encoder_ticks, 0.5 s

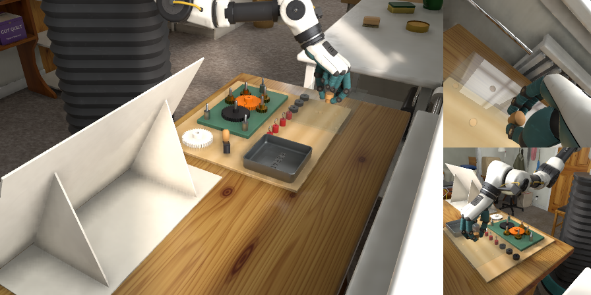R joints 40 25 57 6 -63 20, 601 -510 91, -3 -2 -100, 85 -53 -1, 12, tips 14 35 124, 23 60 125, 5 63 125, -10 43 56, -22 42 51. Torso joints 336. Base. Camera 305 -1421 550, 3 83 -56, 100 -3 1
2507,2332,2694,2112,1333,2279,12,14,35,124,23,60,125,5,63,125,-10,43,56,-22,42,51,336,0,0,2048

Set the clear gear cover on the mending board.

2515,2325,2652,2101,1372,2279,0,18,58,115,21,47,120,5,51,120,-10,43,56,-22,42,51,336,0,0,2048
